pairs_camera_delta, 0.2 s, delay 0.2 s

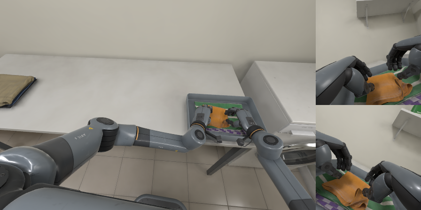R 361 64 704, -22 9 97, 6 -99 10, 17, tips 17 32 123, 25 67 123, 6 63 124, -14 63 121. L 266 54 714, 52 12 85, -6 99 -10, 16, tips 17 -32 123, 25 -66 124, 6 -63 124, -14 -63 121. Base. Head 9 52. Camera 1465, 0 -62 -78

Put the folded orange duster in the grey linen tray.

R: position x=+0 y=+2 z=-2 grip=+13 thumb thumb_x=+0 thumb_y=-8 thumb_z=+1 index index_x=+0 index_y=+3 index_z=+2 middle middle_x=+0 middle_y=+7 middle_z=+1 ring ring_x=-1 ring_y=+7 ring_z=+0 | L: position x=-1 y=+2 z=-2 rotation rx=+0.0 ry=+0.2 rz=-0.1 grip=+13 thumb thumb_x=+0 thumb_y=+8 thumb_z=+0 index index_x=+0 index_y=-3 index_z=+0 middle middle_x=+0 middle_y=-7 middle_z=+0 ring ring_x=-1 ring_y=-7 ring_z=+0 | base forward=+0 left=+0 turn_left=+0.0
